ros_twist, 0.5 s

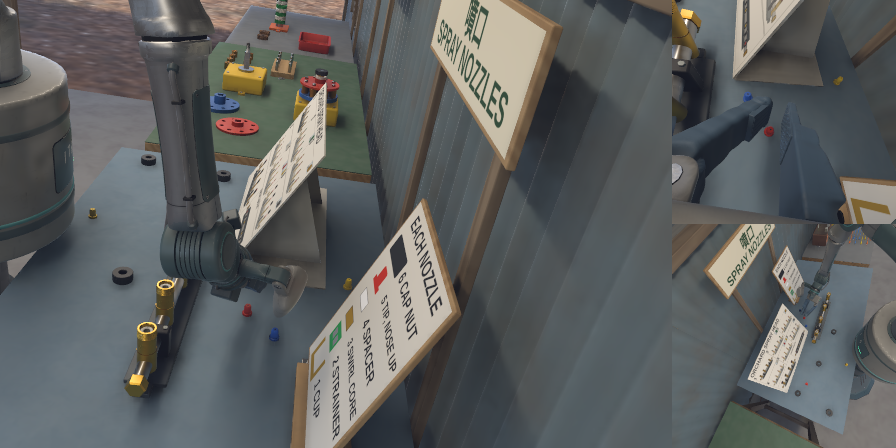R 476 -238 886, 43 62 -65, 85 -52 6, 16. Base. Camera 317 -1025 1460, 29 83 -48, 96 -24 16

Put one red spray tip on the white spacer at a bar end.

twist: {linear: {x: 0.001, y: 0.001, z: -0.019}, angular: {x: 0.00, y: 0.00, z: 0.00}}
gripper: {position: 0.016}
cmd_vel: {linear: {x: 0.000, y: 0.000}, angular: {z: 0.000}}
